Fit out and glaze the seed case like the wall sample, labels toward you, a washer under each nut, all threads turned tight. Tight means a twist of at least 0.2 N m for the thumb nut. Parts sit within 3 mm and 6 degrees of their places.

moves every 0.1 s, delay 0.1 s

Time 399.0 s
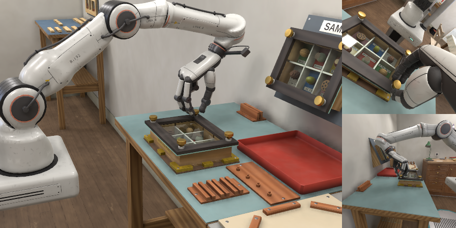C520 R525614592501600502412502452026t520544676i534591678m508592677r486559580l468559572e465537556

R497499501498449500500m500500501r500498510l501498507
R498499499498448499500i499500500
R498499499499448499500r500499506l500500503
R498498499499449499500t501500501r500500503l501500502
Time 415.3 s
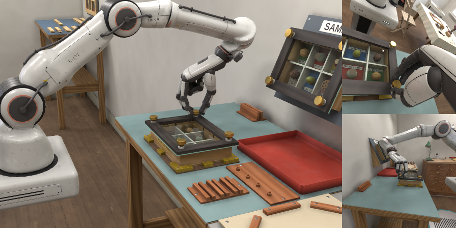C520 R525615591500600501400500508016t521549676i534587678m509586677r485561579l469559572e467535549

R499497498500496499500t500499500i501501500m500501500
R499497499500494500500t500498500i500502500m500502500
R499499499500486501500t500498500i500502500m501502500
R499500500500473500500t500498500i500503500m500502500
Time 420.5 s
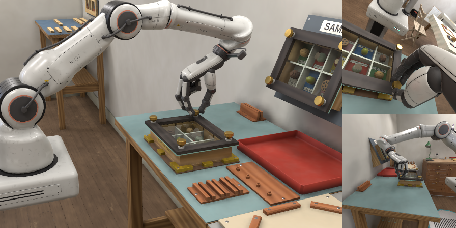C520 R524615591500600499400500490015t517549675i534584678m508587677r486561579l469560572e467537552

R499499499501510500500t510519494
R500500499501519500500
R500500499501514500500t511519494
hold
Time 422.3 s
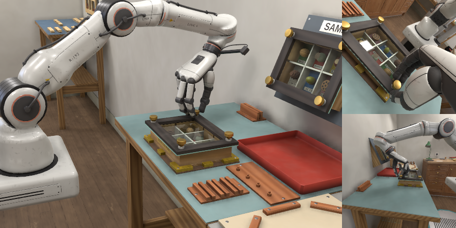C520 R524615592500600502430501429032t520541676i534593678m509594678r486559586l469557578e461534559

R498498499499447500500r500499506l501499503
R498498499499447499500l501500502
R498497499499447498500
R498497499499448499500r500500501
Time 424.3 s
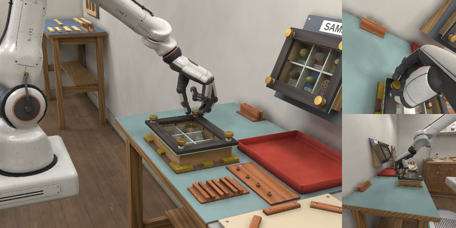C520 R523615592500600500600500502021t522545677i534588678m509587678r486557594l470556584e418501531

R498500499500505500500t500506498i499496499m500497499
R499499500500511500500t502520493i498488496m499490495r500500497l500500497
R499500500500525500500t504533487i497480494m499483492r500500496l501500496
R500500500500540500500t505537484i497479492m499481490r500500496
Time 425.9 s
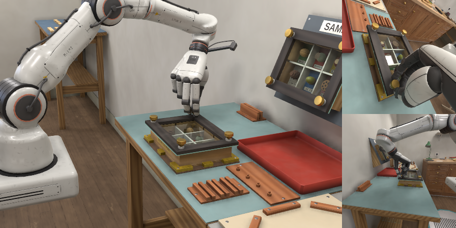C520 R523615593500600500461500408009t514553674i535587679m508579675r486560580l469559572e454529561

Rt518515495m500499500
Rt517513496i497485495m500501501
Rt514511497i497487496
Rt506505499i499495499
R504498496500497500500t500499500i499500500m500500499
R504498496500494500500i500501500m500501499
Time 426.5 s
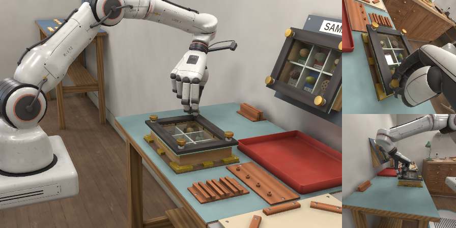C520 R523615593500600500461500408009t515553674i534589679m508578675r486561579l469559572e454529561

R503499497501491500500t501498500i500501500m500502500
R503498497501478499500t501498500i500502500m500503500
R502498496500463499500t502495500i500503499m500506500r500500501l500500501
R501498497500455499500t505488501i500507499m501514502r500496504l500499502
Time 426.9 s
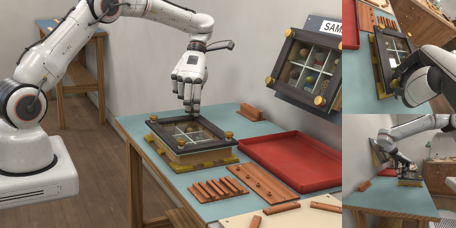C520 R523615593500600501478501403014t514550675i534591679m508580675r486561579l469559572e450525560

R501498498500453499500t507486502i500504499m502516503r500497509l501497508
R499498499500454500500t506489502m502513503r500498507l501498505
R497497499500455500500t503497501i500499500m501504501r500500504l501498507
R497490499501470499500t500501500m500498500r500500503l501499506
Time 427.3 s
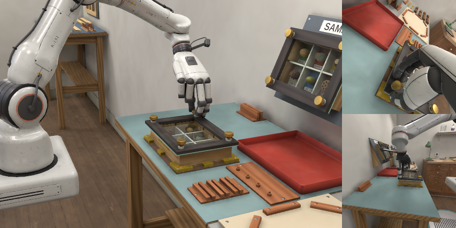C520 R524615592499600500545501411039t521537676i534596678m509597677r486557587l469557578e437513552

R498481498501487499500r500500503
R504479487500494499500t500501500r500500503
R511481473500493499500r500500503
R516487459500489500500r500500503
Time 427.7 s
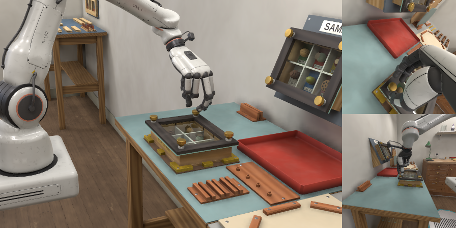C520 R524609590500600500569500428037t521537677i534596678m509595677r486557591l470556584e429506544

R519494452500487500500
R520499450500486499500
R520499449500486499500
R520499449500486499500
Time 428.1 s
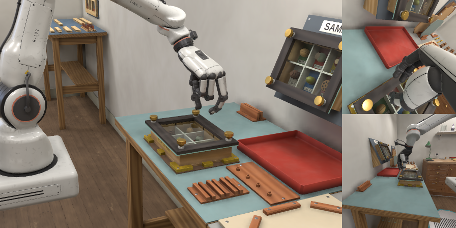C520 R532606571500600500582500442037t521537677i534596678m509595677r486557593l470556584e423502533

R520499449500486499500
R519500452500487499500
R517500456500488499500
R512506469500492499500
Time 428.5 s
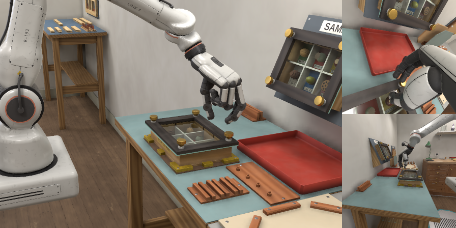C520 R541606550499600501592501461037t521538677i534596678m509595677r486557593l470556584e420500525

R506514482500496499500
R502518492499498499500
R500517497
R500509499
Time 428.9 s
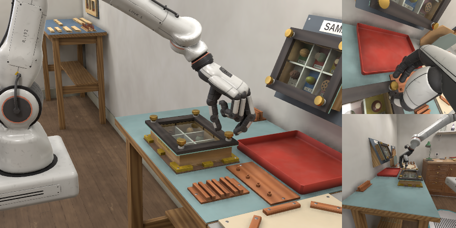C520 R545611540499600501595501469037t521538677i534596678m509595677r486557593l470556584e422501523

R499503500
R499500500
hold
hold
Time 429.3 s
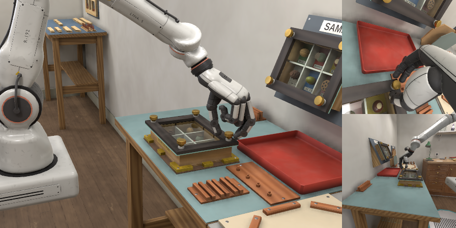C520 R545614540500600500595500469037t521538677i534596678m509595677r486557593l470556584e423501523

hold
hold
R499500500
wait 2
R499499500
hold
Rt500504500i500495500m500496501
R500500499500501500500t500510500i500489500m500491501
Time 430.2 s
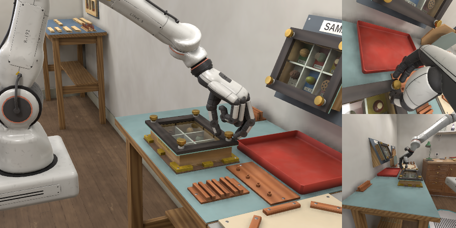C520 R545614541500600500595500469037t521538677i534596678m509595677r486557593l470556584e423501523

R500500499500502500500t500504499i499497499m500499499
R499499500500502500500t499500500i500498500m500498500
R499499500500503500500t500503500i500499500m500496500
R499499499500506500500t500502500i500501500m500496500
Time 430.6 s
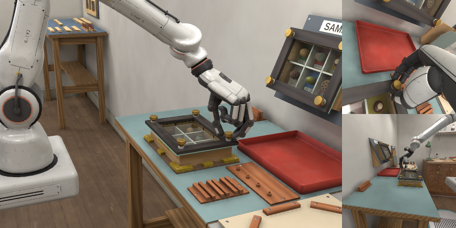C520 R545614540500600500594500467026t521543676i533590678m509591677r486557593l470556584e424501524

R499500499500514500500t500504500m500499500
R500500500500529500500t500503499i499496499m499497498
R501499501500542500500t501511497i499491498m499493497r500500497l500500497
R501499502499546500500t502519494i499488497m499489496r500500496l501500496
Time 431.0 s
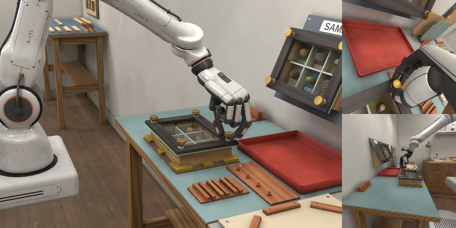C520 R545614540500600501583500445021t521546676i533589678m509588678r486557593l470556584e427502526

R500499502499547500500t503520493i499489497r500500496
R500499501499549501500r500500496l501501496
R501499500500549501500t503519494m500491497r500500496
R502499500500550501500i497489497m500492497r500500496l501501497
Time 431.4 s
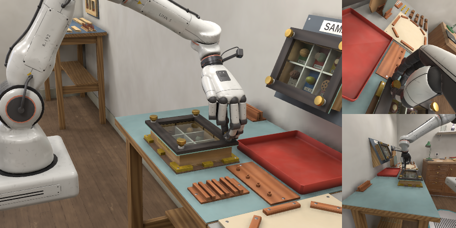C520 R545614541501600501525500403015t521549675i534586678m508584677r486557589l470556580e443510535

R502499499500551501500r500501496l500501497
R501499499501551501500
R501499499501551501500r499501496l500501497
R501500498501552501500
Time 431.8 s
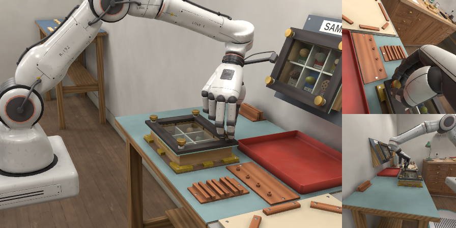C520 R546614541502600500450501413015t521549676i534586678m508584677r487558584l470558576e462525539

R500500498501554501500r499501497l500501497
R500499498502550500500
R500499498502543500500t503518494m500493497r500502498l500501499
R499499498502539500500
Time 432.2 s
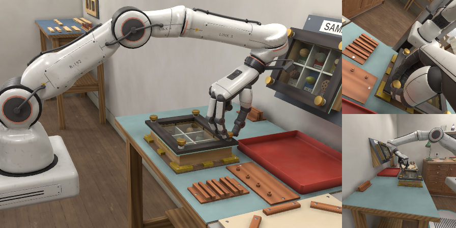C520 R546614540501600499404501473015t521549676i534586678m508584677r486558581l469559573e476540533

R499499499501524500500
Rr499502499
hold
hold
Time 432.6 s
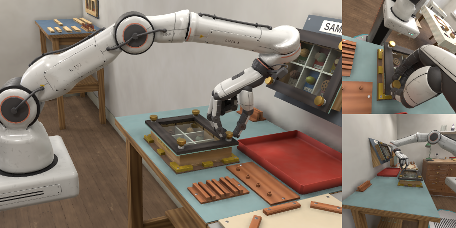C520 R546614540500600499401500511015t521548676i533586678m508584677r486560580l469559572e478542528

R499499499t501510497i499494498m500497498
R499499499501498500500t500501500i500499500m500499500r500499500
R499499499501495500500t500499500i500501500m500501500
R499499499500490499500t500499500i500502500m500502500
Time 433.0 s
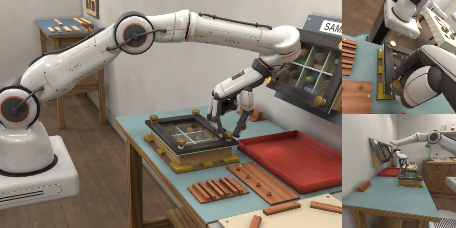C520 R546614540500600501400500508017t521547676i534587678m508584677r485560580l469559573e478542528

R499499500500476499500t500498500i500502500m500502500
R499499500499462500500t500498500i500502500m500502500
R499499501499454500500t500495500i500505500m500506500r500499502l500499502
R498499501499449500500m501507500r500498509l500499505
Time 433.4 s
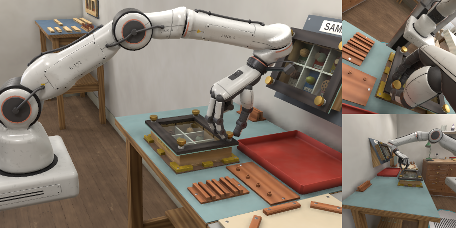C520 R546614540501600501406501466022t521545676i534589678m508587678r486560580l469559573e476540532

R498498501499448499500i500503500m501507500l501498505
R498498502499448499500m500502501r500499505l502496505
R498498501499449499500t500499501r500500503l501497505
R498498501499449499500m500498500r500500503l501498504
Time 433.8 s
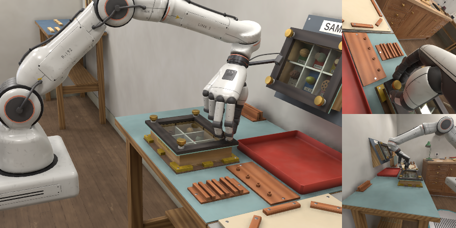C520 R546614540500600501458501409031t521541676i534593678m509594678r486558588l470556579e463526539

R497498501499450499500r500500503
R497498501500451499500r500500503l501500502
R498498500500451499500r500500503l500500502
R498498499500453499500l500501502
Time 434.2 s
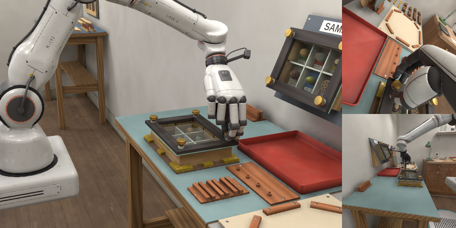C520 R546614541500600501532501405032t521540677i534593678m509593678r486558592l470555583e445511535

R497499499500455499500
R497498499501458498500
R498498499501462498500
R498498499501466499500
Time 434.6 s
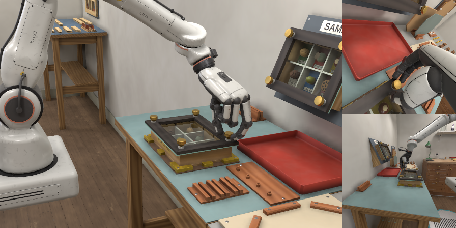C520 R545614541500600500584500446032t521540677i534593678m509593678r486558594l470555584e429503527

R499498499501479499500
hold
hold
hold
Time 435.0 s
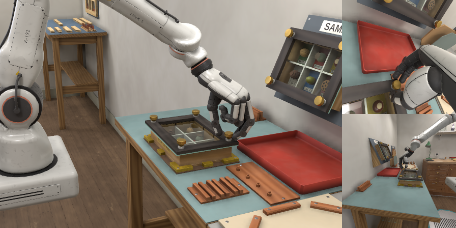C520 R545614540501600500595500469032t521540677i534593678m509593678r486558594l470555584e424501524

R499500499t501506500i500494500m500495500
R500500499500502500500
R500500499500503500500t500506500i500494500m500495500
R499500500500503500500t500501500i500498500m500499500
R499500500500505500500t500507498i499496499m500497499r500500499l501500499
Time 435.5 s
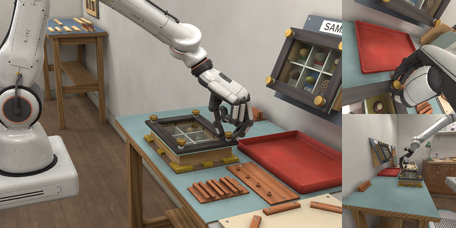C520 R545614540501600500594500467021t522546677i534588678m509588678r486558594l470555584e424501524

R499499500500510500500t501514496i499493498m500494498r500500496l501501496
R499499500500524500500
R500499501500539500500t502514495i499492497m499493497r500500496l501501496
R500499501500546500500t502515495i498491497m499492497r500500496l501501497
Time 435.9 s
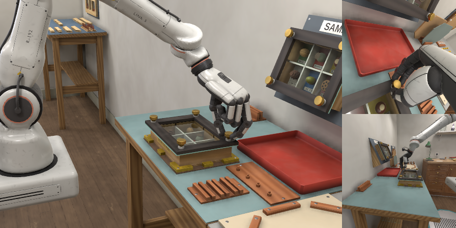C520 R545614540501600501586500449017t521549676i534587678m509587678r486558590l470556581e426502526

R500499501500547501500t502516495i498490497r500500496l501501497
R501499500499549501500t503519494i498490497m500492497r500501496l500501497
R501499500499550501500i498489496m500492496r500501496l500501497
R500499500500549501500t503520494i498489497m500491497r500501496l500501497
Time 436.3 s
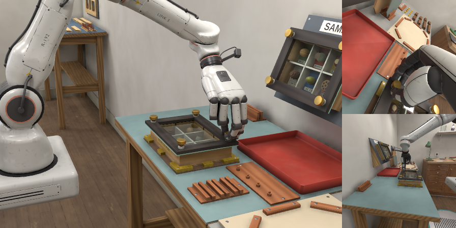C520 R546614541502600501530500405016t521549676i534586678m509586677r486558586l470557577e442509534

R501499500501549501500t503519494r500501496l500501497
R501499499501551501500
R501499499501552502500t502516495i498491497m499493497r499501497l500501498
R500499499501553501500t502514496i498492497m499494497r499502498
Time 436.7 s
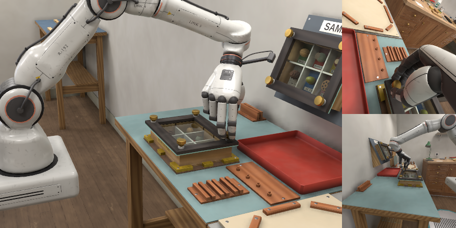C520 R546614541502600500456501410016t521549676i534586678m509586678r486559581l469559574e461524539

R500499498501553501500t502511497i499494498m500495498
R500499498502550501500t502510497m500496498r500502499
R500499498502545500500
R499499498502541500500
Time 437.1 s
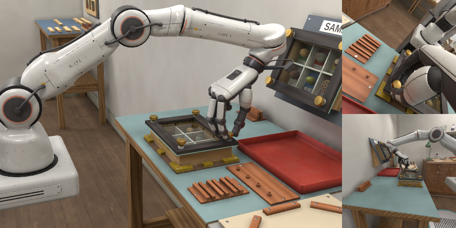C520 R546614540501600499405500469016t521548676i534586678m509586678r486561580l469560572e475540534

R499499499502529500500t502511497
R499499499502512500500t502513496i498493498m500495498
Rt502514496
Rt502512497
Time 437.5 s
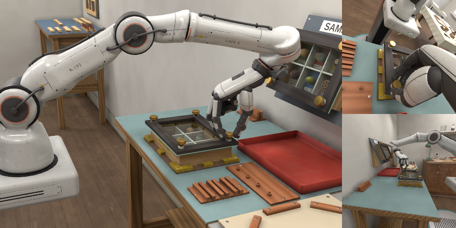C520 R546614540500600500401500511016t521548676i534585678m509586677r486561579l469560572e478542528

hold
Rt501506499i499497499m500498499
R499498500500498500500t500500499i501500500m500501500
R499498500500496500500t500499500i500501500
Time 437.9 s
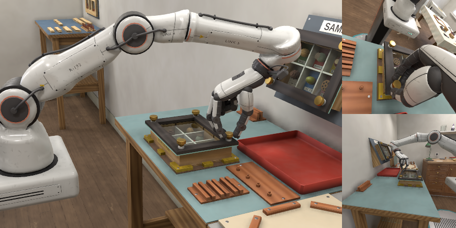C520 R546614540500600501401500510017t521548677i534586678m509586677r486561579l469560572e478542528

R499499500500493499500t500498500i500502500m500502500
R499499500500481499500t500498500i499502500m500502500
R499499501500466500500t500497500i500503500m500503500
R499499502499456500500t500495500i500505500m500506500r500500504l500499502
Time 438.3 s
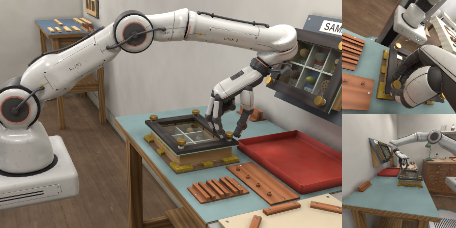C520 R546614540501600501401501488022t521545676i534589679m509589678r486561579l469560572e477541530

R498499501499450500500m500505500r500499506l501497507
R497499501499448499500m500502500r500495507l501498505
R498498501499449499500t501498500r500497508l501498508
R498498501498449499500r500500505
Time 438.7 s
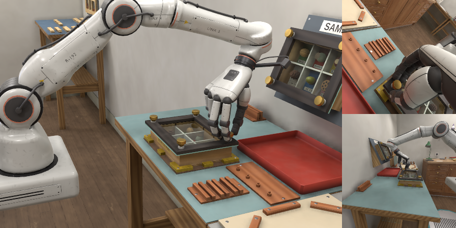C520 R546615541500600502436502423031t521541676i534593678m509593678r486558586l469557578e468531537

R498498500499449499500r500501505l501499506
R497498500499449499500r500500503l500500502
R497498500499451499500l500500502
R498498501500451499500r500499502
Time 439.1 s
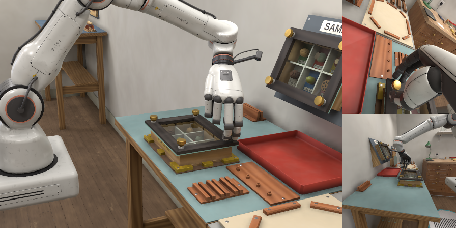C520 R546614541500600501508501400032t522540676i534593678m509593678r486558593l469556584e451515537

R498498499500452499500
R498498499500453499500
R498498499501456499500
R498498499501461498500
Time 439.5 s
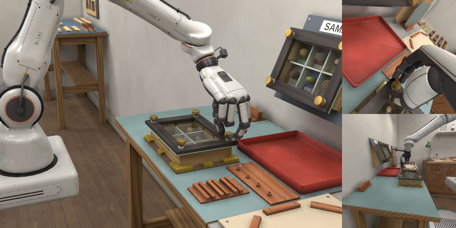C520 R545614541499600500572501431032t522540676i534593678m509593678r486557594l469556585e433505530

R498499498501464498500
R498499498501474499500
R499498498501489499500
hold
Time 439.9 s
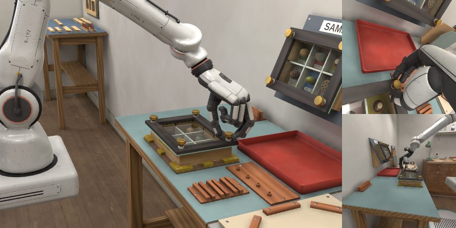C520 R545614540500600500595500469032t522540676i534593678m509593678r486557594l469556585e424501524

hold
Ri500498499
R500500500500501500500t500504500i500493499m500496500
R500500500500502500500i500494500
R499500500500502500500t500504500m500496500
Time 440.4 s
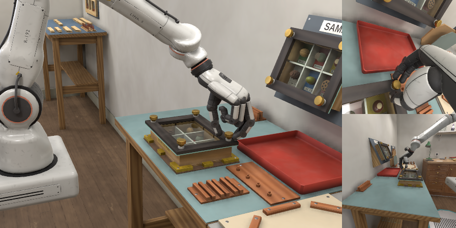C520 R545614540500600500595500469030t522540676i534591678m509592678r486557594l469556585e424501524

R499499500500503500500t500504500i500497500m500496500
R499499500500505500500i500499500m500496500
R499500500500510500500t500504500m501500500
R499500500500525500500t500504499i499496499m500498499r500500499l501500499
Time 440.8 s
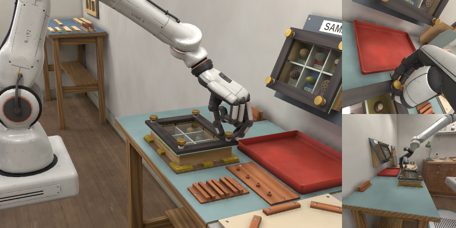C520 R545614540500600500593500464020t522546676i534587678m509588678r486557594l469556585e424501524

R500499500500539500500t501511496i498492497m500494497r500500496l501500496
R500500501499545500500t502518494i498488496m499490496
R500499501499547500500t502518494m499490496r500500496l501501496
R500499501499549501500t502518494i498489496r500500496l501501496
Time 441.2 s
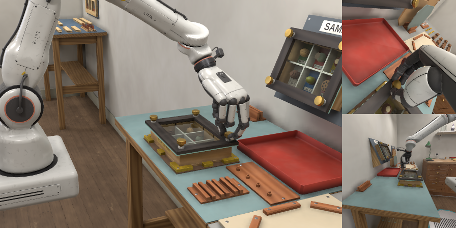C520 R545614541501600501563500423016t521548676i534586678m509586677r486557591l470556582e433505530

R501499500500550501500t502519494i498489497r500500496
R501499500500550501500r500501496l500501497
R500499500500549501500r500501496l500501497
R501499499501551501500
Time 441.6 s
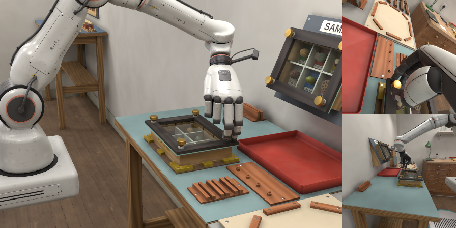C520 R546614541502600500493500400016t521549676i534585678m508586677r486557586l470557578e451516538

R500499499501552501500t503518494i497489496r499501496l500501497
R500499499501553501500
R500499498502552501500r499501497l500501497
R500499498502550501500
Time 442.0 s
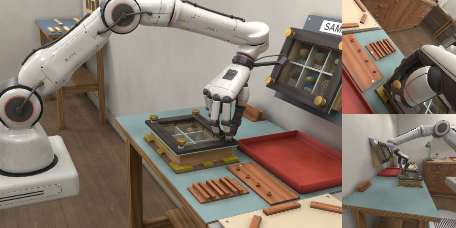C520 R546614540501600499424501435016t521549676i534585678m508585677r486558582l469559574e469533538

R500499499501545500500t503519494r500502498
R499499499501541500500
R499499499502529500500
R499499499502512500500
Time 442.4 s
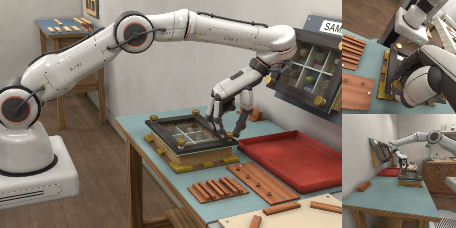C520 R546614540501600499400501500016t521549676i534585678m508585677r486560580l469559572e477542530

hold
hold
Rt502513496i499492497m500494498
R499498500501498500500t500504499i500498499m500498499
